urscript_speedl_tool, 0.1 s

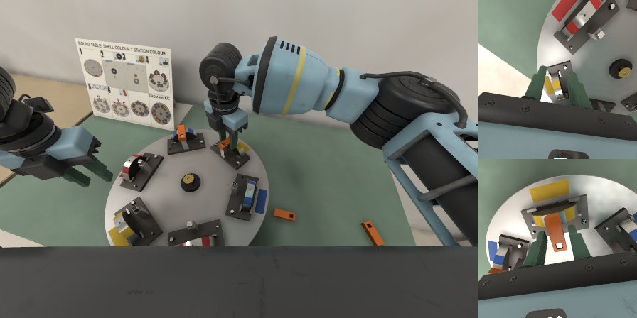R -33 356 325, 0 100 0, 71 0 -70, 36. L -313 305 170, 0 100 1, 97 0 26, 36. Base. Head 0 54. Camera 1314, 0 81 59, 100 0 0

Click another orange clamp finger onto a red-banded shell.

speedl(in_tool([0.001, 0.000, -0.050, 0.00, 0.00, 0.00]), a=5) # right
rq_move(172) # right
speedl(in_tool([0.000, 0.000, 0.000, 0.00, 0.00, 0.00]), a=5) # left
rq_move(172) # left
set_base([0.000, 0.000, 0.00])
set_head([0.00, 0.00])
